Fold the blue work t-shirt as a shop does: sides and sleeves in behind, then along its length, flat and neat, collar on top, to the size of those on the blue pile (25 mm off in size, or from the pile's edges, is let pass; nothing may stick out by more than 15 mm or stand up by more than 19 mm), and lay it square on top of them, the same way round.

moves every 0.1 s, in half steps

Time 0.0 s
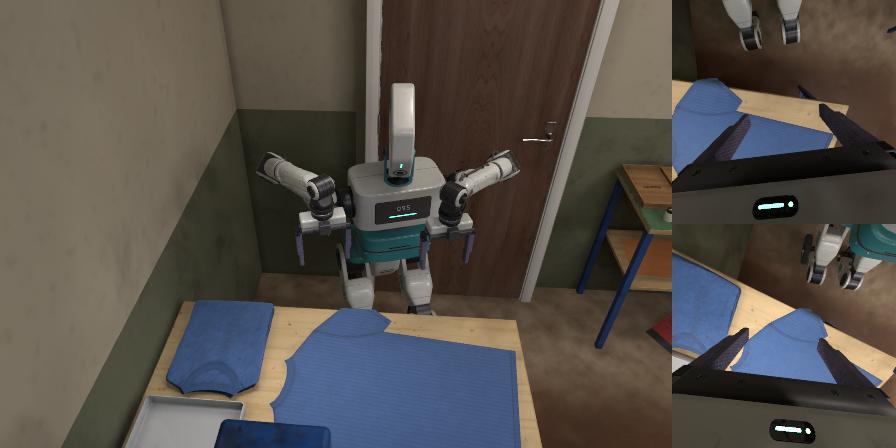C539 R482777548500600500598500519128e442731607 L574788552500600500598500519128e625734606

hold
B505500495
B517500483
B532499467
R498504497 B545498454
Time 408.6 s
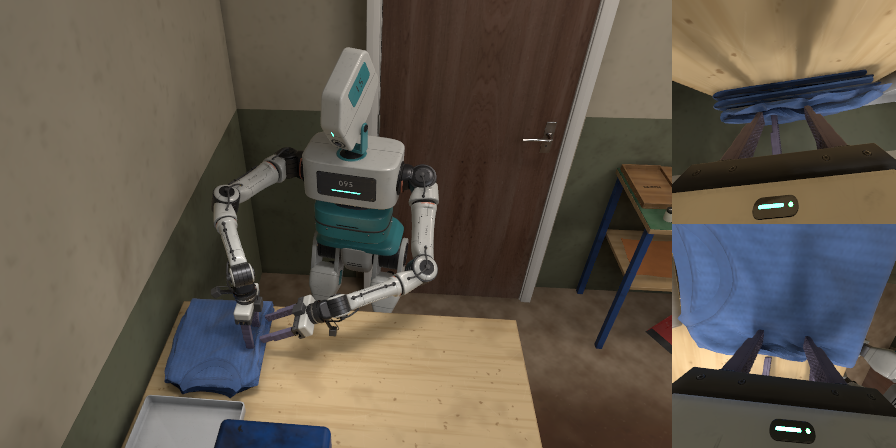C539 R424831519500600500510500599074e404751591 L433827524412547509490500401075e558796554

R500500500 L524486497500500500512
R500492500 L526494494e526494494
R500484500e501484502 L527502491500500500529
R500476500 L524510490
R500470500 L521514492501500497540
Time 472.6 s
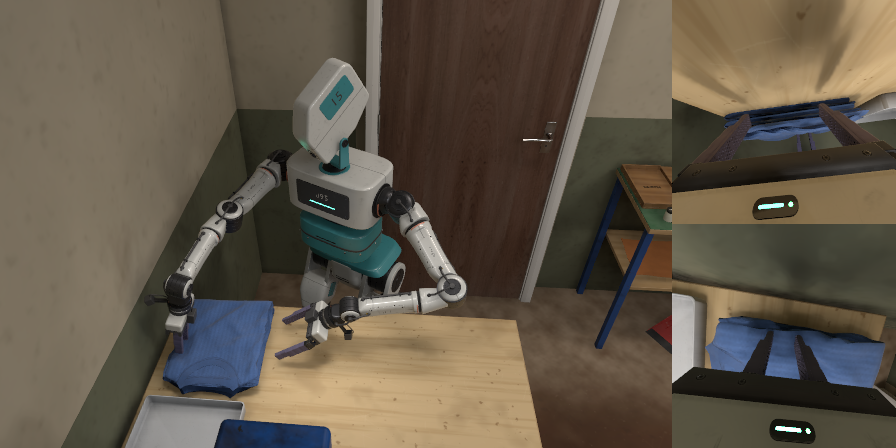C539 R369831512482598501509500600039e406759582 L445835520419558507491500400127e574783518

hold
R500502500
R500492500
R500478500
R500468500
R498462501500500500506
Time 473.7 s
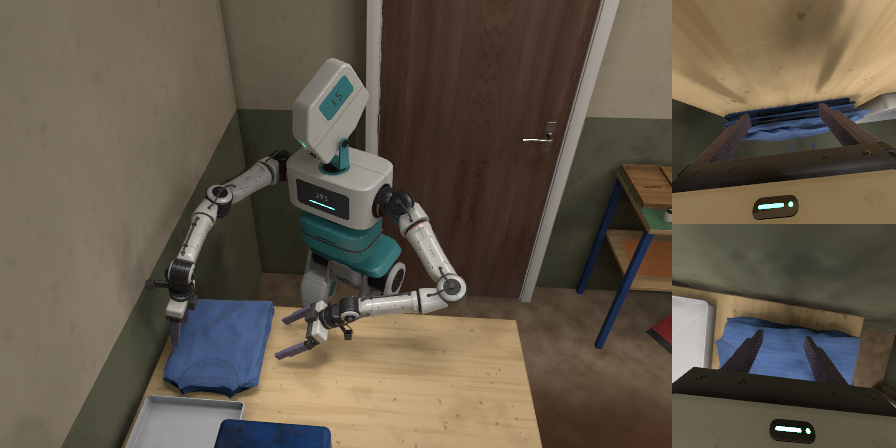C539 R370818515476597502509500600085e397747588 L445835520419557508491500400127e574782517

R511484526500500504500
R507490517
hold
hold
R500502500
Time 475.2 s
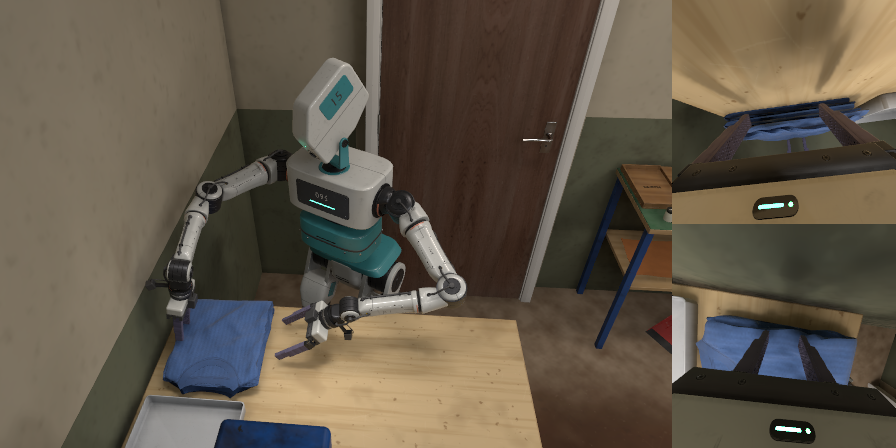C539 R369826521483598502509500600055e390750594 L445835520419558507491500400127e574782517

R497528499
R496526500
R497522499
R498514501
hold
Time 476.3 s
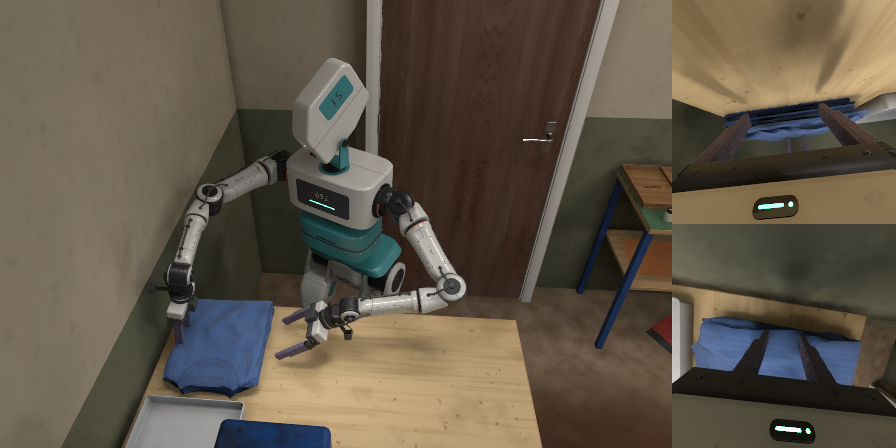C539 R369827521482598502509500600055e390751594 L445835520419558508491500400127e574782517

R508468502e499476503
R517472502e500474504
R528478500
R533488501
R532498502
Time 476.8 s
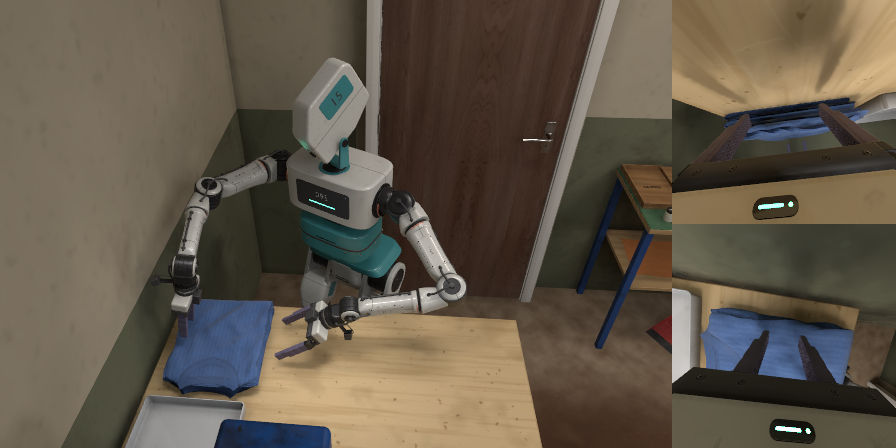C539 R374821522482598502509500600055e389746595 L445835520419558507491500400127e574782517

R527506503
R517506502
hold
hold
hold
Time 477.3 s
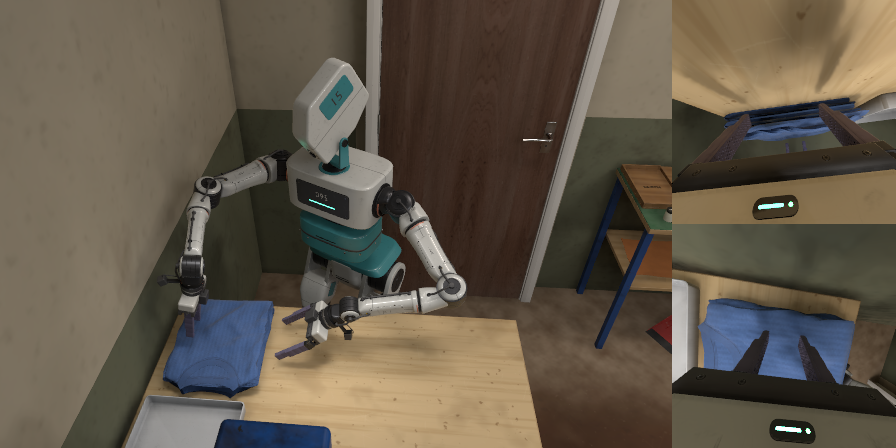C539 R378822522482598502509500600055e389746595 L445835520419558507491500400127e574782517

R503512501
R503524501
R502532499
R500534500
R500532500
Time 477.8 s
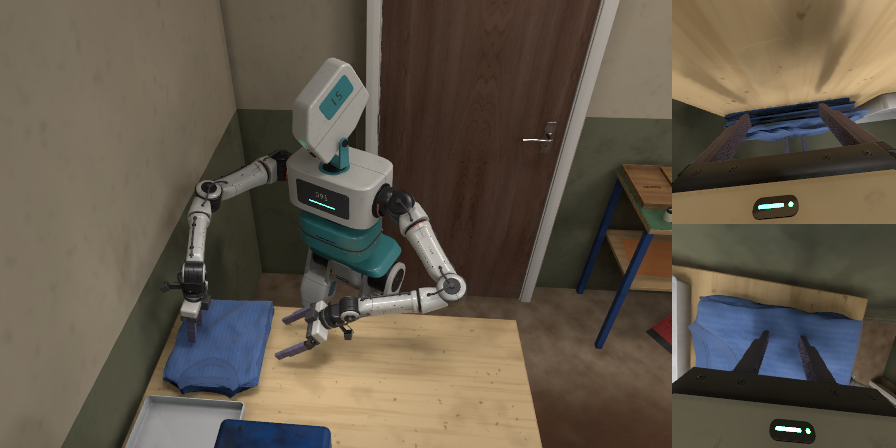C539 R378829522482598502509500600055e389749595 L445835520419558507491500400127e574782517

R500528500
R500516500
R500506500
hold
R500500500
R500488500
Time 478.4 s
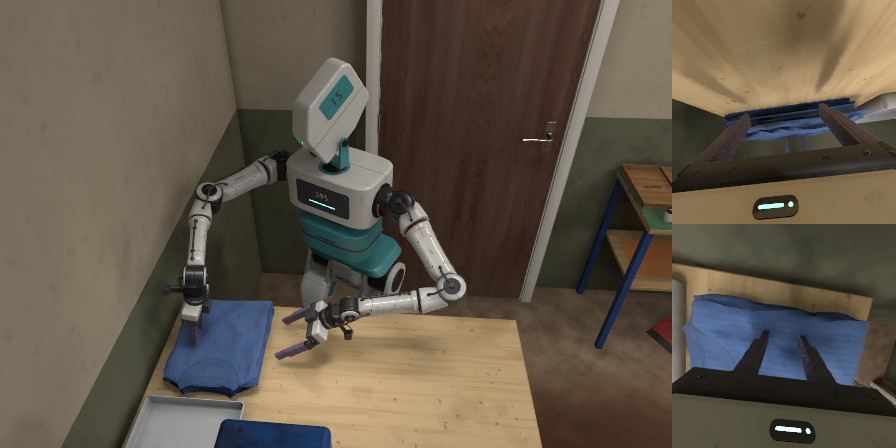C539 R378831522482598502509500600055e389751595 L445835520419558507491500400127e574782517

R500472500
R500464500e500476504
R502462499
R504464500499500503500
R512468500500500504500
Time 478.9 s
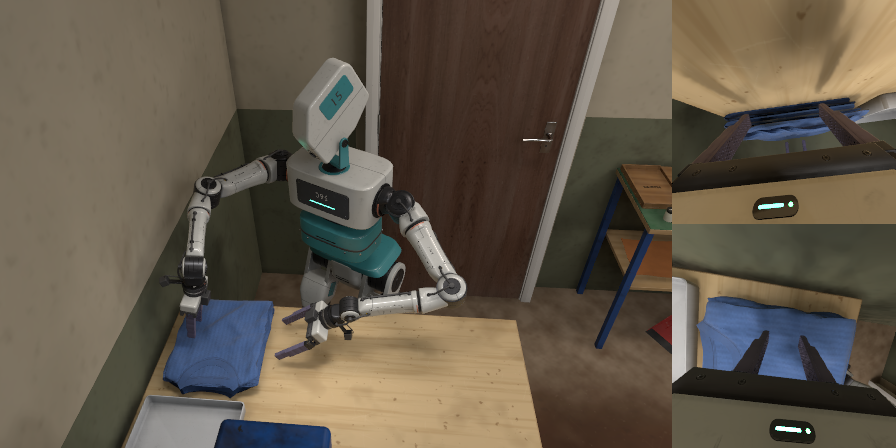C539 R379822522481598501509500600055e389746595 L445835520419558508491500400127e574782517

R523472503501500506500
R534474503501500506500 L500500500
R541478503501500506500
R546484503501500506500
R546490503500500504500
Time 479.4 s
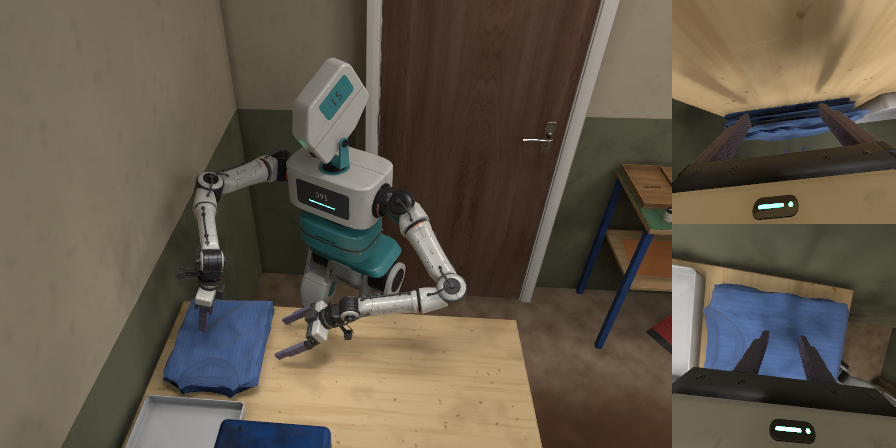C539 R390816523475597502509500600055e391741594 L445835520419558507491500400127e574782517

R543494502500500504500e514486492
R526498501e512488493
hold
hold
hold
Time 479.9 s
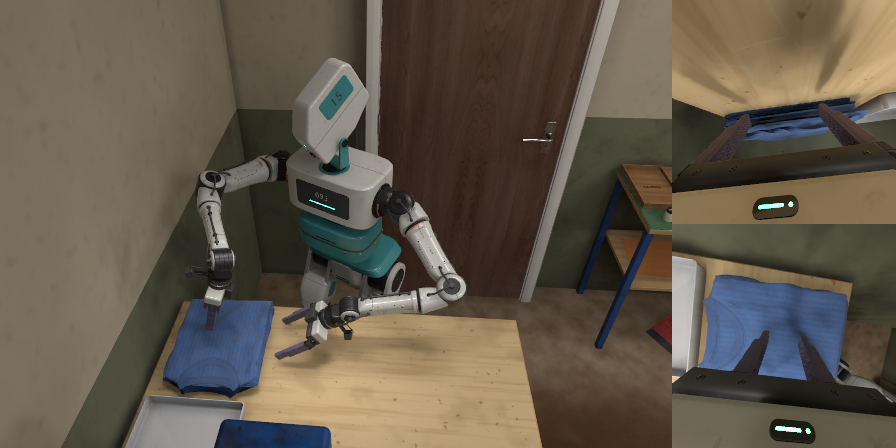C539 R394815523474596502509500600055e393739593 L445835520419558508491500400127e574782517

B499500500
B490500500
B477500500
B468500500
B470500500
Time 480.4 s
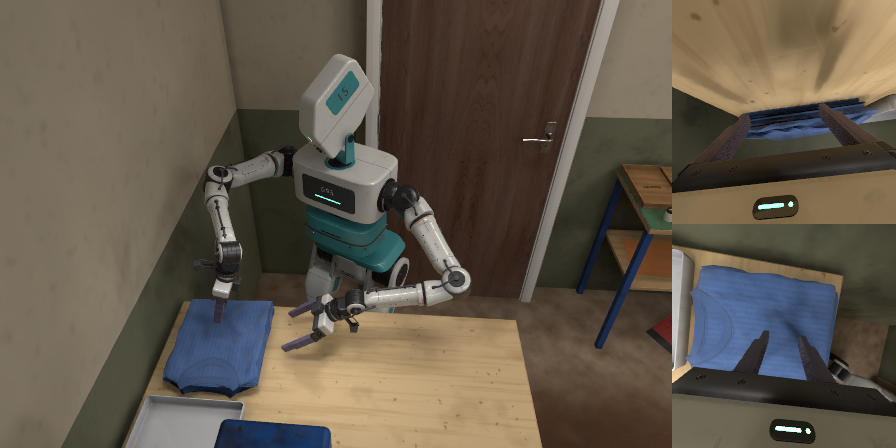C539 R400815532474597502509500600055e398739600 L451835529419558507491500400127e579782524

B482500500
hold
hold
hold
R501498502
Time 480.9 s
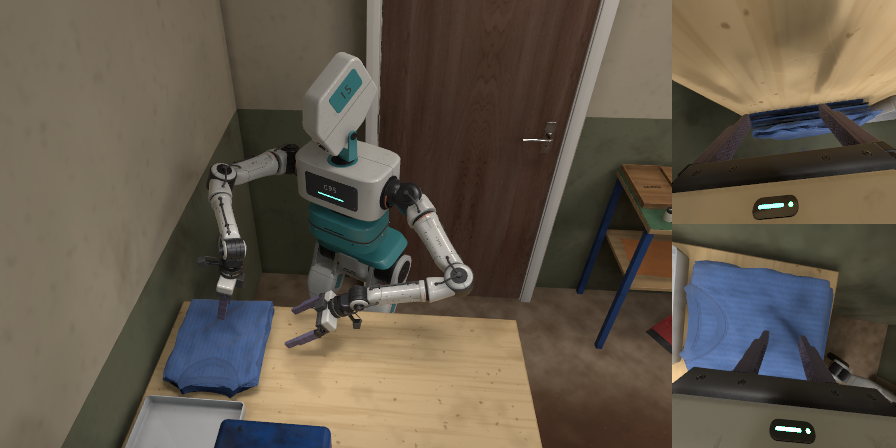C539 R401815534474596502509500600055e400739604 L452835530419558507491500400127e581782528

hold
hold
R489500502
R479500503499500498500
R473502505500500496500
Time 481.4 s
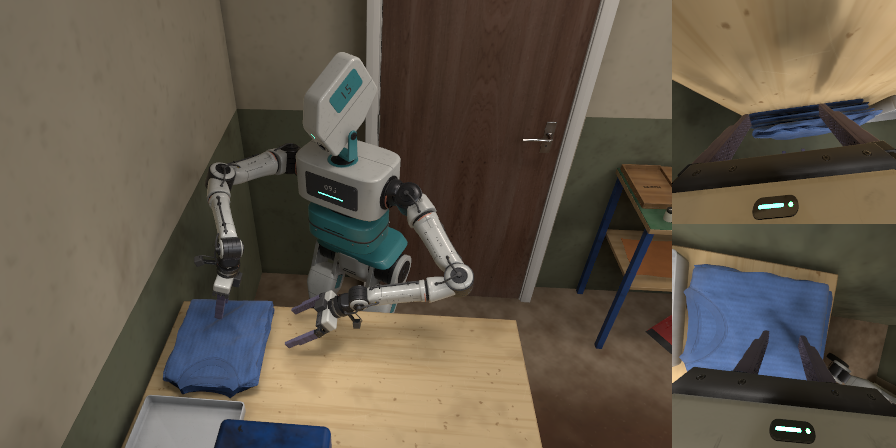C539 R398815534475597502509500600055e399739605 L452835530419558507491500400127e581782528

R469504507500500496500
R467504508500500496500
R464504510500500496500
R462506511500500496500
R462506511500500496500
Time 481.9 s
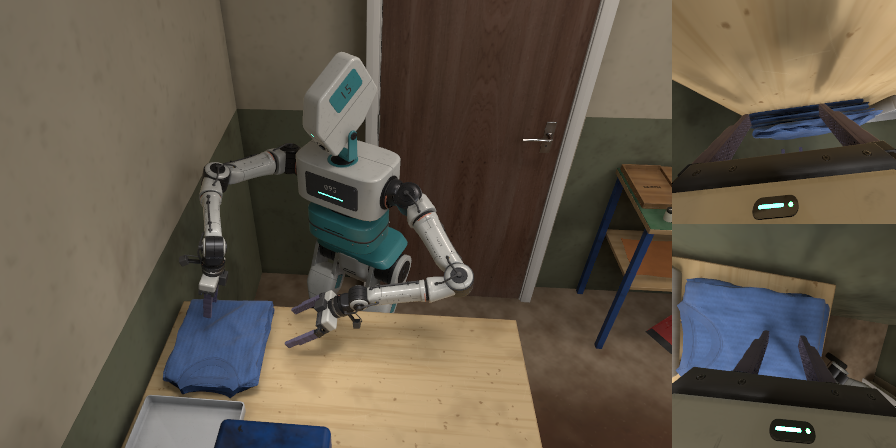C539 R388817537479598502509500600055e394741609 L452835531419558507491500400127e581782528

R462508511500500496500
R461510513500500496500
R460512514500500496500e486504515
R460512514
R461516516
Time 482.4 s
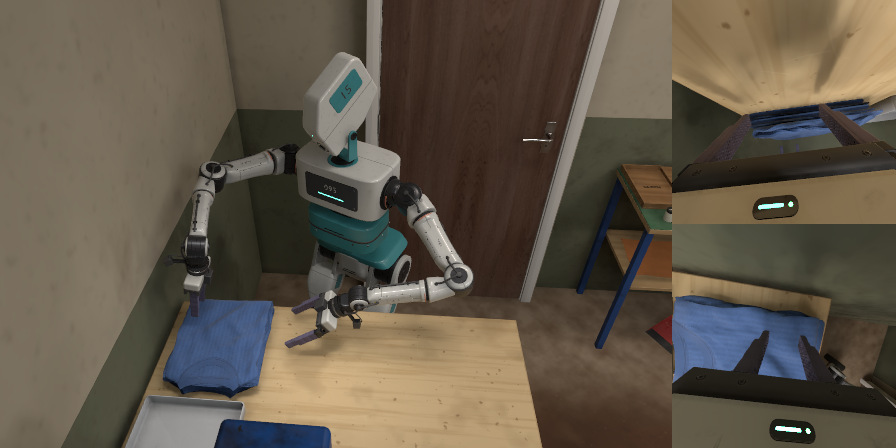C539 R378820541483598502509500600055e390743614 L452835531419558508491500400127e581782528

R464522517
R473524514
R484526509
R493528504
R497530502
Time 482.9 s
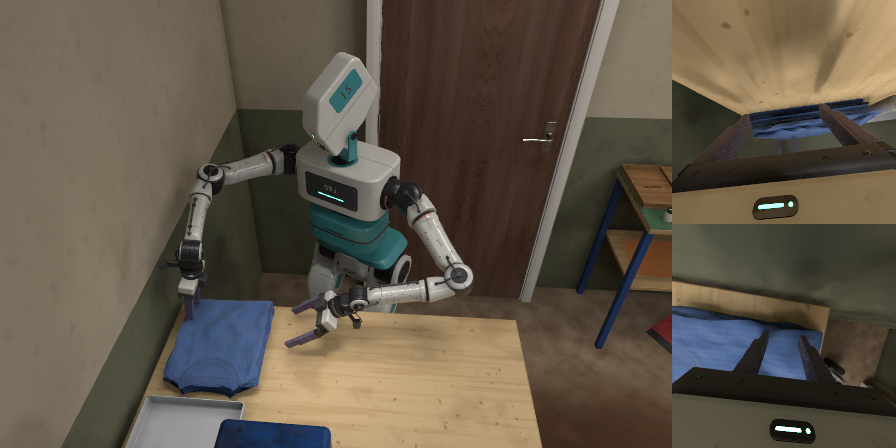C539 R372827543483598502509500600055e387747616 L452835530419558507491500400127e581782528

R498530501
R500528500
R501516502
R500506504
R501504506
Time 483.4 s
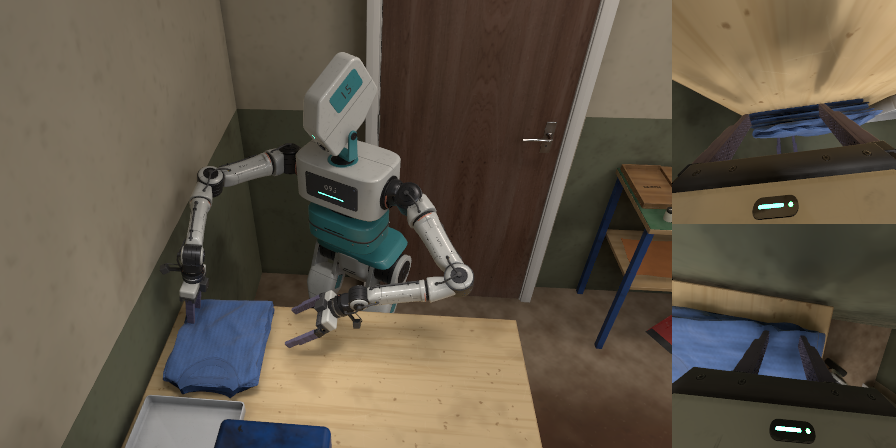C539 R372831544482598501509500600055e387750616 L452835530419558507491500400127e581782528

R502504508
R501504509
R501504509
hold
hold
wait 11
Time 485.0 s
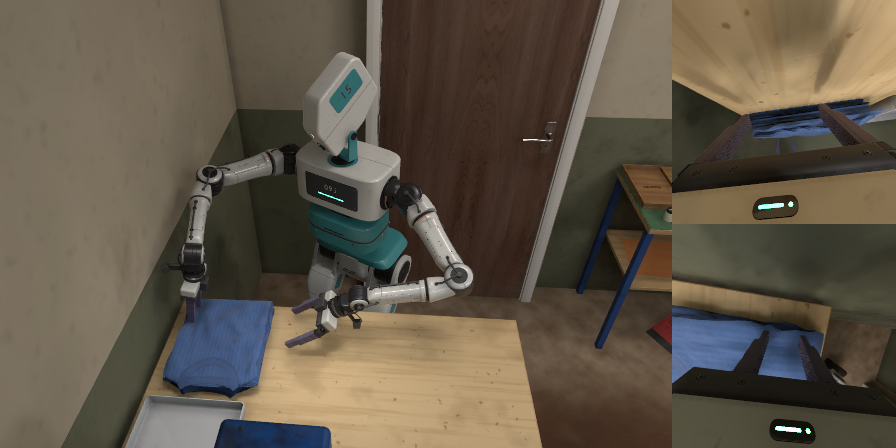C539 R373831545482598501509501600055e386749618 L452835531419558507491500400127e581782528

R500496504
R500486504e501486502
R499478503
R500474500
R504474500
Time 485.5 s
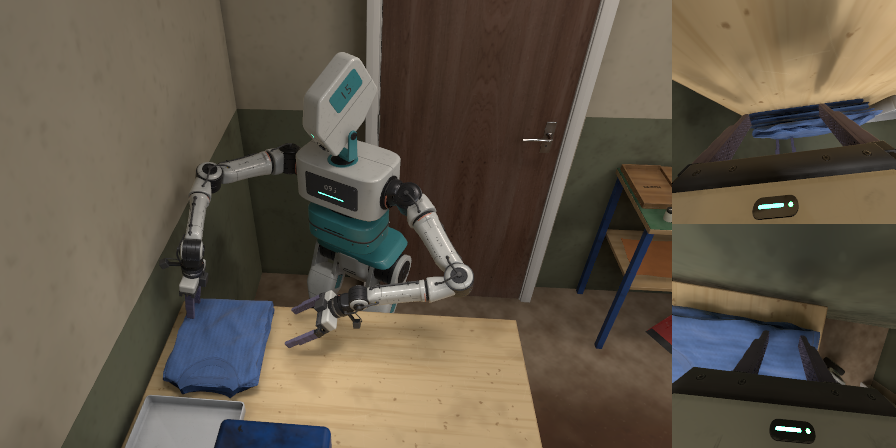C539 R373826545482598502509500600055e386747618 L452835530419558507491500400127e581782528

R509476499
R518476499
R528478500
R534484499
R534492499
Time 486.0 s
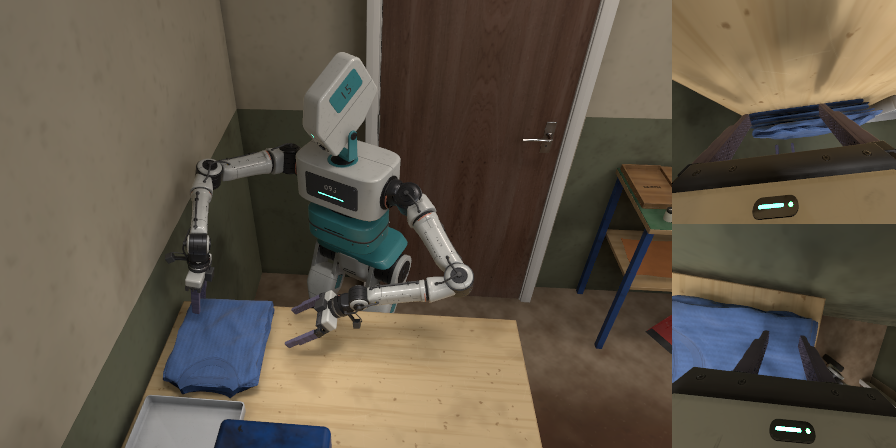C539 R379821545482598502509500600055e387743618 L452835531419558507491500400127e581782528

R532498500
R530502499
R527508498e506494494
R525512499
R523512500
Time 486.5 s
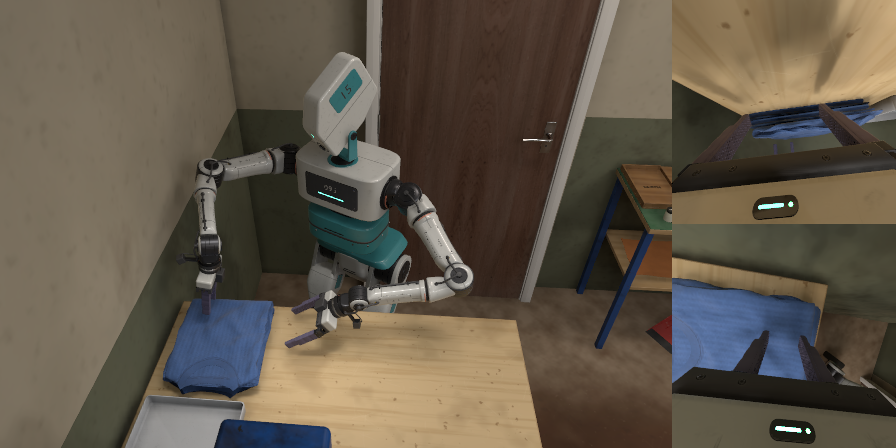C539 R387822545482598502509500600055e388742617 L452835531419558508491500400127e581782528

R519510500
R511506498
hold
hold
hold
R501508502
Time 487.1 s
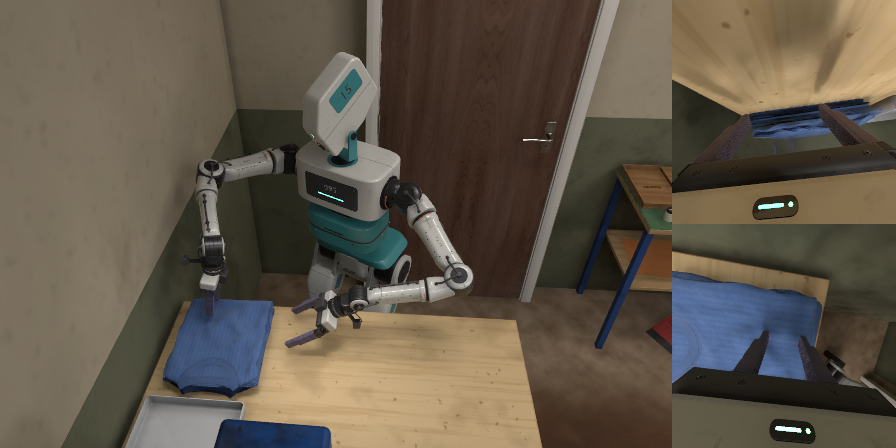C539 R389824545483598502509500600055e388743616 L452835531419558507491500400127e581782528

R501514502
R500520500
R500522500
R501522502
R501522502
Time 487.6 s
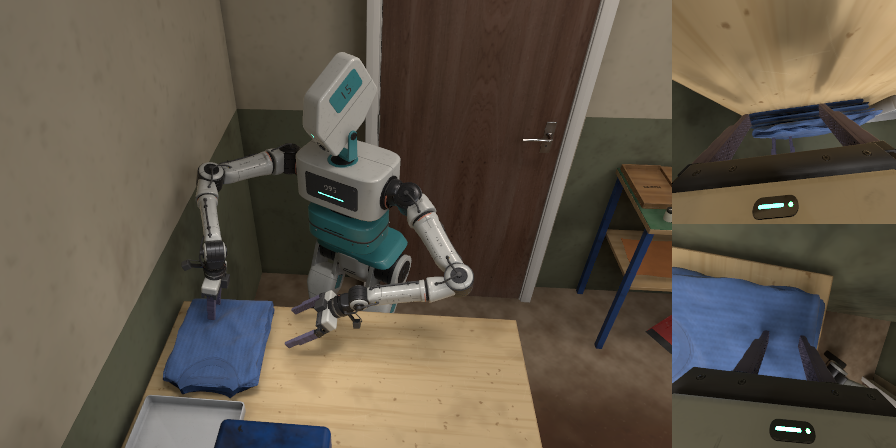C539 R389829545483598502509500600055e388745616 L452835530419558507491500400127e581782528

R500520500
R502516499
R502510503
R501504506
R500502507
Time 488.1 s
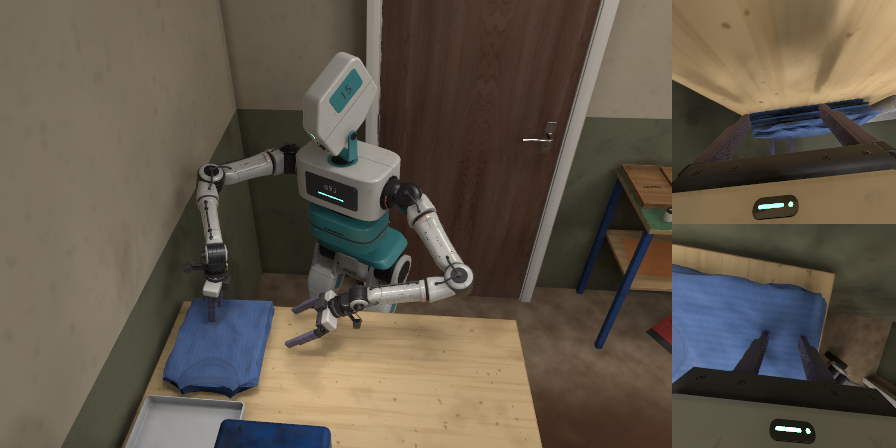C539 R389832545482598501509500600055e388747616 L452835530419558507491500400127e581782528

R501504509
R501504509
R500502507
hold
R500502504
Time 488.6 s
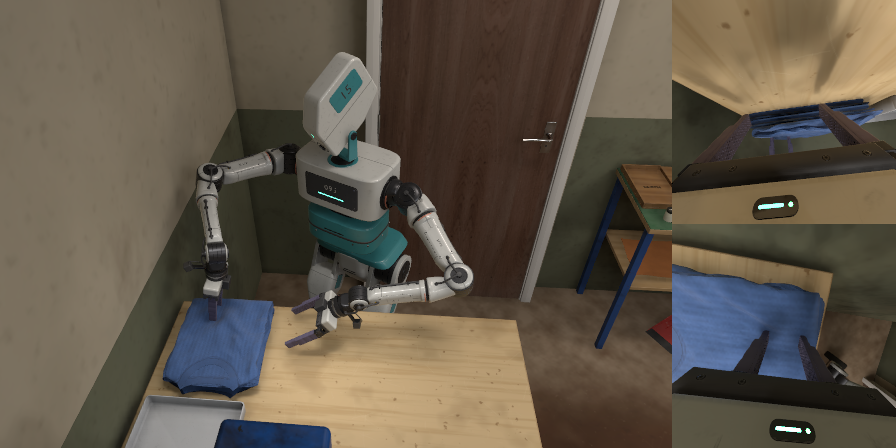C539 R390832546483598501509500600055e387747617 L452835530419558507491500400127e581782528

hold
hold
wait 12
R500492500
R500480500
R500472500
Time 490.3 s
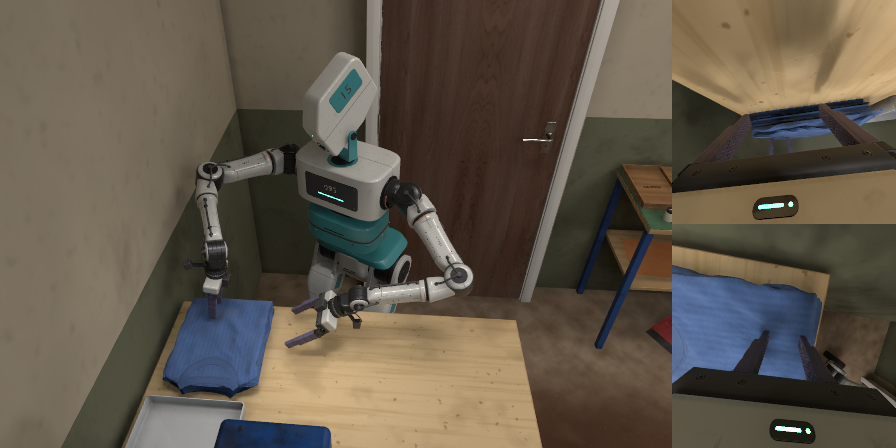C539 R390829547482598502509500600055e387746617 L452835531419558507491500400127e581782528

R499470498500500500503e502480503
R498472497500500500503
R496476493500500500513
R490478487
R481478479500500500517
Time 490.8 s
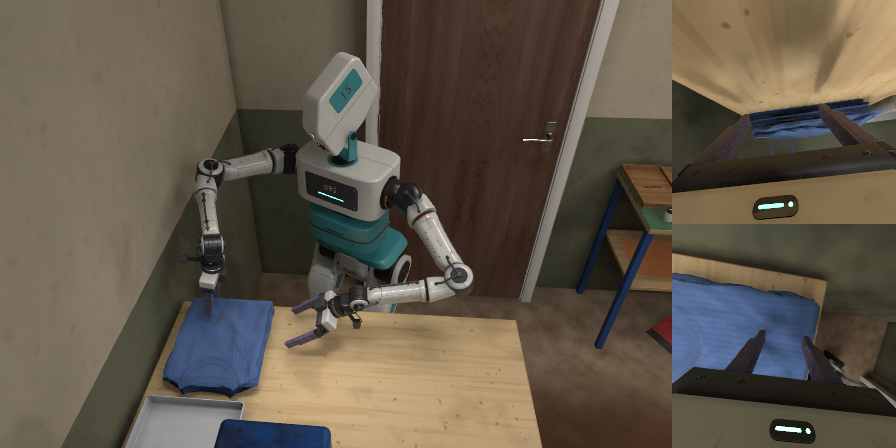C539 R388822545483598502509500600078e388742617 L452835530419558507491500400127e581782528

R473480470
R468486465500500500513
R470492464
R471494466498500501510
R473498470
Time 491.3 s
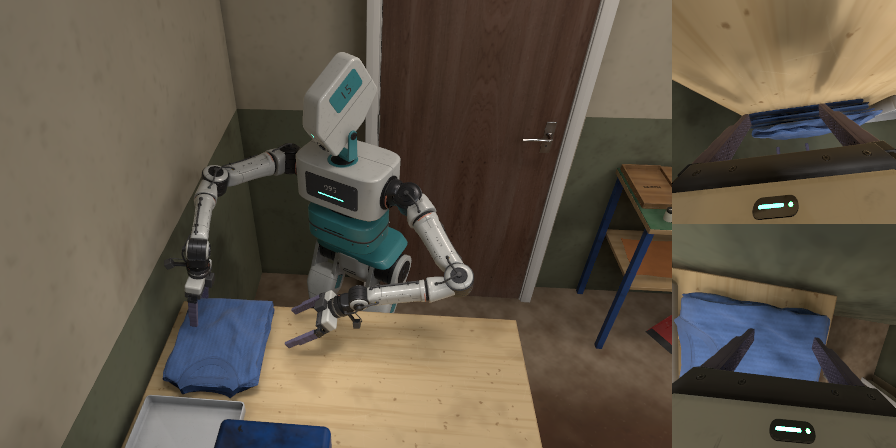C539 R380819536483599502509500600108e393745610 L452835530419558507491500400127e581782528

R474502471500500500509
R474504471
R477506472498500501506
R478506474
R479506475499500503505
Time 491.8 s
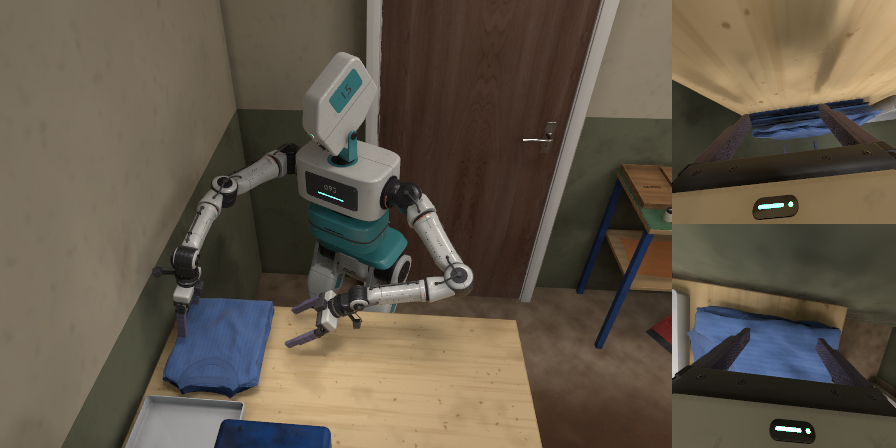C539 R373820529483599502509500600128e401750601 L452835531419558507491500400127e581782528

R481508479
R486508485
R490504492
R496502498500500500500
hold
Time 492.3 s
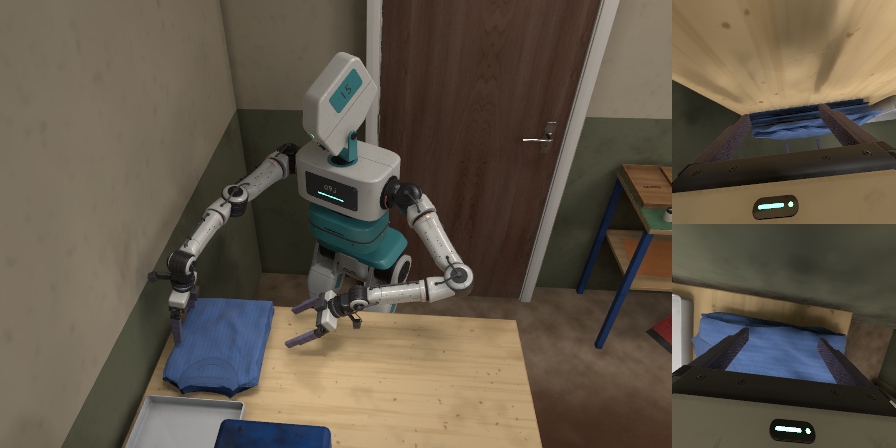C539 R371822526483599502509500600128e409754595 L452835531419558507491500400127e581782528

hold
R499506498
R499514498
R501522497
R499526498
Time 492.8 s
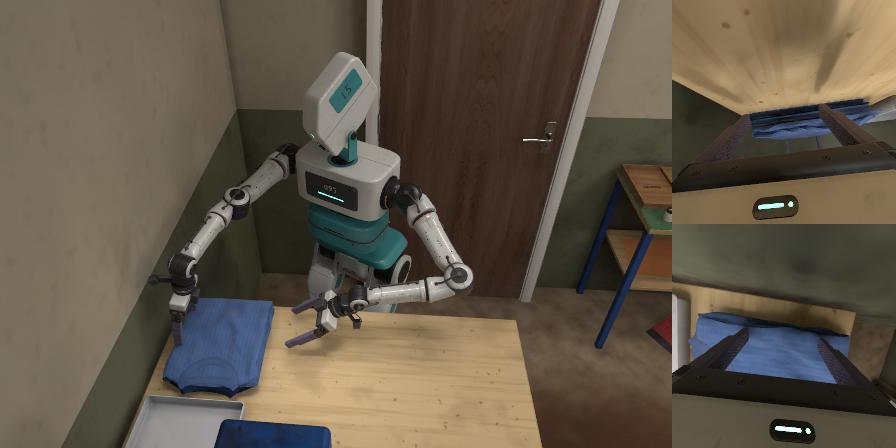C539 R371825526483599502509500600128e411756594 L452835531419558507491500400127e581782528

R500528500
R500526500
R500524500
R500520500
R499512498
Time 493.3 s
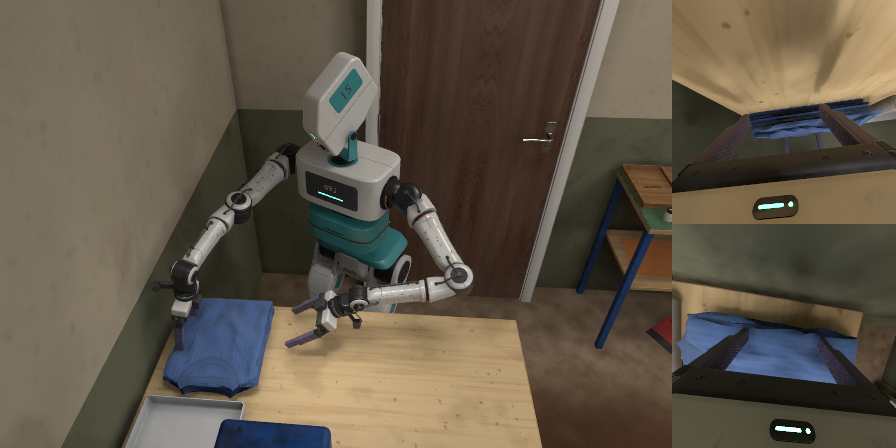C539 R370831526483598502509500600128e412760593 L452835531419558507491500400127e581782528

hold
R497506499
hold
R497506499
hold
